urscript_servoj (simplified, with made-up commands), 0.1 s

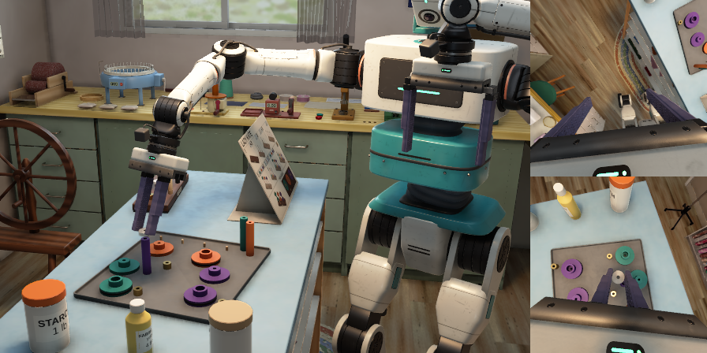R joints 99 50 -115 71 -86 54 19, 641 -397 882, 38 1 -93, 3 -100 0, 28. L joints 122 39 -96 102 -62 99 -116, 410 162 1101, 0 0 -100, 0 -100 0, 128. Torso joints 347. Base. Camera 1489 536 1419, -77 -55 -32, -59 81 1
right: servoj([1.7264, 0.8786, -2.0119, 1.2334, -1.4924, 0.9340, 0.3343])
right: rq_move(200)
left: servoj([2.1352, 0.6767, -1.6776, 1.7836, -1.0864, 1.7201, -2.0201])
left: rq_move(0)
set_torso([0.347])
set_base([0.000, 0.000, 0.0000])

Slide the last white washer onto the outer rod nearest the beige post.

right: servoj([1.7912, 1.0146, -2.0327, 1.3533, -1.5544, 0.9715, 0.4254])
right: rq_move(255)
left: servoj([2.1361, 0.6766, -1.6774, 1.7849, -1.0867, 1.7202, -2.0188])
set_base([0.000, 0.000, -0.0002])
